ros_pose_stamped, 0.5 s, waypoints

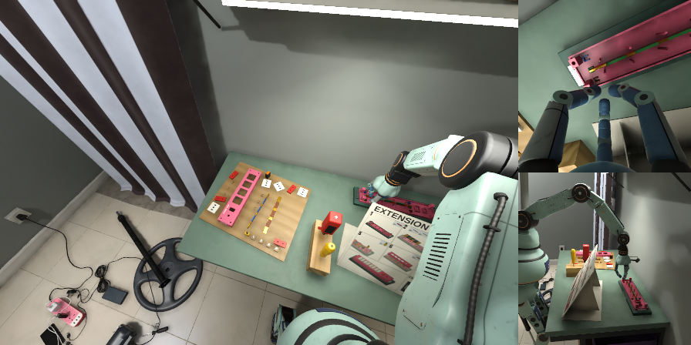R 581 -144 80, 6 -2 -100, -80 -60 -4, 14, tips 0 -15 146, 13 7 147, -13 7 146. Base. Camera 40 231 803, 58 17 -79, 29 -96 0
pose: {position: {x: 0.5805, y: -0.1443, z: 0.0796}, orientation: {x: -0.893, y: 0.449, z: -0.032, w: 0.007}}
gripper: {position: 0.0139}
thumb: {thumb_x: 0.0000, thumb_y: -0.0148, thumb_z: 0.1465}
index: {index_x: 0.0132, index_y: 0.0074, index_z: 0.1467}
middle: {middle_x: -0.0131, middle_y: 0.0073, middle_z: 0.1460}
base: {forward: 0.0000, left: 0.0000, turn_left: 0.000}

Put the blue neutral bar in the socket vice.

pose: {position: {x: 0.5460, y: -0.0488, z: 0.0795}, orientation: {x: -0.996, y: 0.089, z: -0.026, w: -0.002}}
gripper: {position: 0.0151}
thumb: {thumb_x: 0.0000, thumb_y: -0.0154, thumb_z: 0.1464}
index: {index_x: 0.0132, index_y: 0.0074, index_z: 0.1465}
middle: {middle_x: -0.0131, middle_y: 0.0073, middle_z: 0.1470}
base: {forward: 0.0000, left: -0.0001, turn_left: 0.000}
